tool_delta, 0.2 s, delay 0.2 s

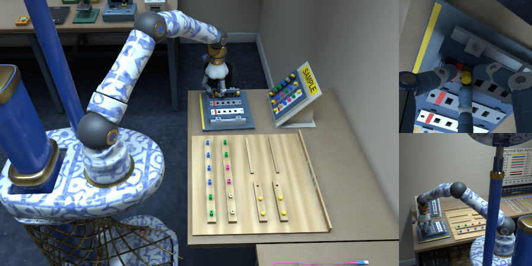R 64 897 1131, 1 100 0, 100 -1 2, 23, tips 0 -20 146, 17 10 146, -17 10 146. Base. Camera 962, -1 71 70, 100 1 0

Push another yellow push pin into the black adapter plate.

R501500500500500500488t500509500i495497500m505497500 B500500500
